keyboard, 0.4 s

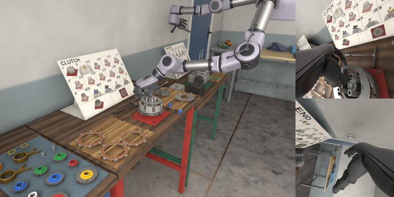R 335 153 1817, 86 45 25, -20 -16 97, 96, tips 15 -12 123, 26 105 124, 5 106 125, -16 106 122, -40 102 103. L -20 404 916, -10 99 1, 99 10 2, 3, tips 15 -32 109, 22 -55 110, 5 -44 63, -12 -43 55, -28 -40 51. Base. Camera 492, 1 40 92, 100 -2 0

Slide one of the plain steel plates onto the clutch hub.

L> f9 x3
